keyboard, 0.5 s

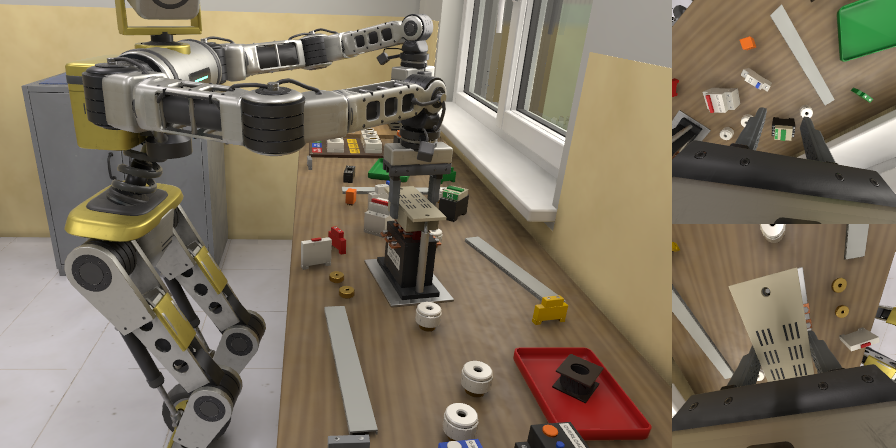R 151 355 914, 0 100 0, -98 0 -22, 60. L 191 270 1338, 0 100 0, 71 0 70, 48. Base. Camera 502, 1 39 92, 100 -3 0

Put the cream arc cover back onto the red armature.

R> f12 x10
